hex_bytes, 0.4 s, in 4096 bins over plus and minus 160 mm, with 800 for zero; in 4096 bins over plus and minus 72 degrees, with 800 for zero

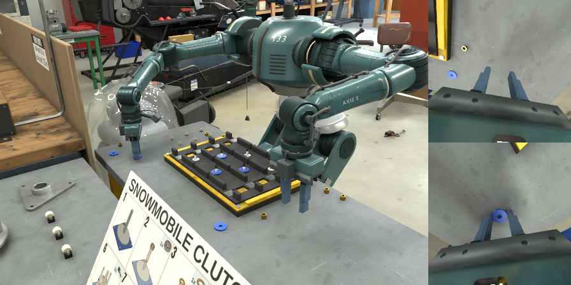R -295 572 1238, 0 100 -1, 10 0 -99, 33. L 157 482 752, 0 100 -1, 64 -1 -77, 39. Base. Camera 585, -2 40 92, 100 5 0

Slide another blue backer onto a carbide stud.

81E8067CC8047FA801FFF800800800800800800A54800800800
